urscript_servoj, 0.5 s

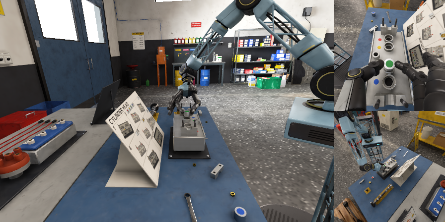R joints 6 41 10 103 38 69 -55, 620 196 157, -39 64 -66, 84 55 4, 26, tips 0 -26 176, 30 95 176, 0 24 177, -30 95 176. Torso joints 549. Base. Camera 150 944 465, 60 -73 -33, -78 -62 -3
servoj([0.1068, 0.7109, 0.1769, 1.7913, 0.6637, 1.2053, -0.9676])
rq_move(211)
set_thumb([0.000, -0.026, 0.176])
set_index([0.030, 0.095, 0.176])
set_middle([0.000, 0.024, 0.177])
set_ring([-0.030, 0.095, 0.176])
set_torso([0.549])
set_base([0.000, 0.000, 0.0000])

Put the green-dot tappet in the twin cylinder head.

servoj([0.1062, 0.7347, 0.1792, 1.7902, 0.6652, 1.1851, -0.9796])
rq_move(236)
set_thumb([0.000, -0.017, 0.173])
set_middle([0.000, 0.010, 0.173])
set_base([0.000, 0.000, -0.0001])
